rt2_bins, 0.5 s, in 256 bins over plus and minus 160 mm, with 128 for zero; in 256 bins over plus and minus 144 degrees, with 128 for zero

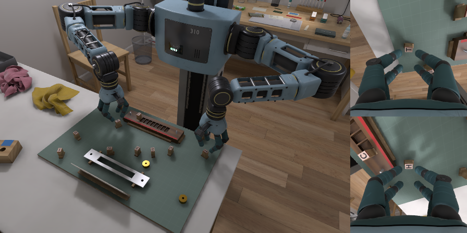R 415 -151 63, 0 0 -100, 90 -43 0, 24, tips 19 -20 131, 19 20 131, -19 20 131, -19 -20 131. L 377 231 64, 0 0 -100, -21 -98 0, 24, tips 19 20 131, 19 -20 131, -19 -20 131, -19 20 131. Base. Camera 915 352 659, -67 -32 -66, -46 89 4

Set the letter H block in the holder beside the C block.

0 128 127 113 128 128 128 199 128 128 128 128 128 128 128 128 128 128 128 128 128 128 128 128 128 128 200 128 128 128 128 128 128 128 128 128 128 128 128 128 128 128
